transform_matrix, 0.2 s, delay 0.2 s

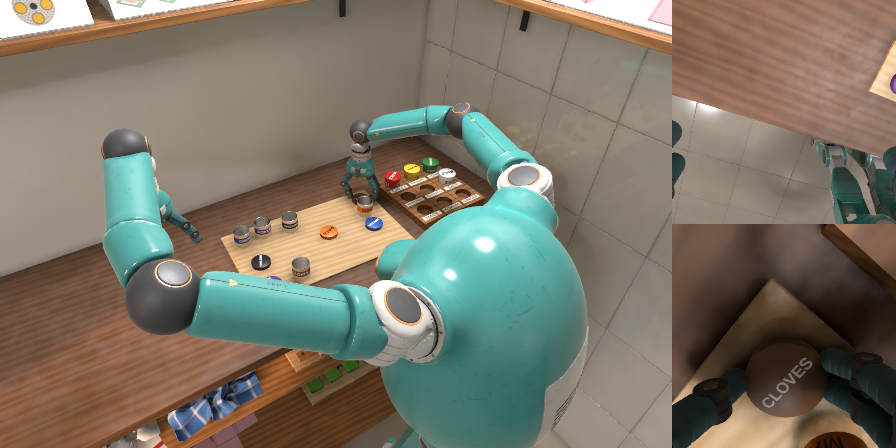R 557 -331 26, 0 0 -100, -90 -43 0, 47, tips 0 -32 145, 12 31 146, -12 33 147. L 459 368 312, 0 0 -100, 0 -100 0, 126, tips 0 75 145, 12 -74 147, -12 -74 147. Base. Camera -243 616 938, 53 -55 -64, -73 -69 -1
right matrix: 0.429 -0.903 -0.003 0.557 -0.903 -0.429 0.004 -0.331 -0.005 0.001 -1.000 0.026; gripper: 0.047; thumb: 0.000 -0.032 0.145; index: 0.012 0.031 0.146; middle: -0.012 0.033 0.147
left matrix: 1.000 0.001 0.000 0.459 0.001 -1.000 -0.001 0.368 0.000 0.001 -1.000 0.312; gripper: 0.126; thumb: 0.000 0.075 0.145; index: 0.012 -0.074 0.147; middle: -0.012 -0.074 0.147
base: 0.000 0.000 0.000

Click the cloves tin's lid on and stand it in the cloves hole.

right matrix: 0.420 -0.907 -0.002 0.556 -0.907 -0.420 0.004 -0.330 -0.004 0.000 -1.000 0.067; gripper: 0.031; thumb: 0.000 -0.009 0.138; index: 0.012 0.012 0.141; middle: -0.012 0.013 0.142
left matrix: 1.000 0.001 0.000 0.460 0.001 -1.000 -0.001 0.368 0.000 0.001 -1.000 0.312
